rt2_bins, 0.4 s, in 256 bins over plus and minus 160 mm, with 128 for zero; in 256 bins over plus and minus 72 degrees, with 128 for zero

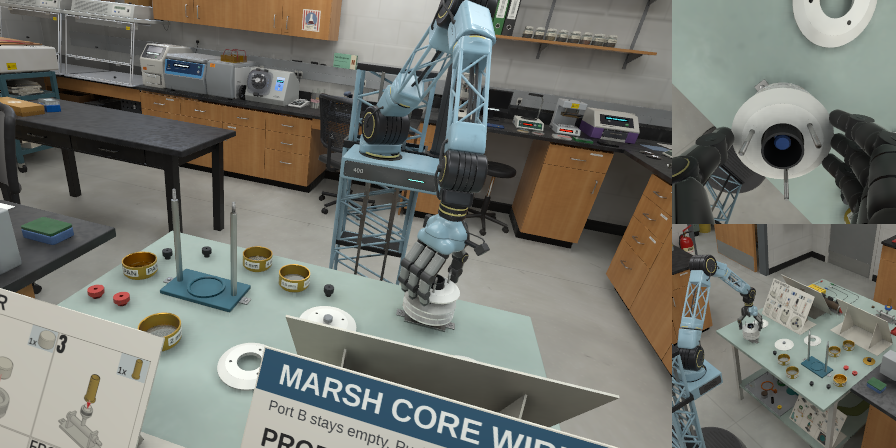R 676 237 110, 0 0 -100, 76 -65 0, 115, tips 0 -71 176, 30 60 178, 0 67 178, -30 61 178. Base. Camera 1526 151 619, -89 -17 -43, -24 96 11

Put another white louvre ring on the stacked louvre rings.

0 128 128 116 128 128 128 88 128 128 128 128 128 128 128 128 128 128 128 128 128 128 128
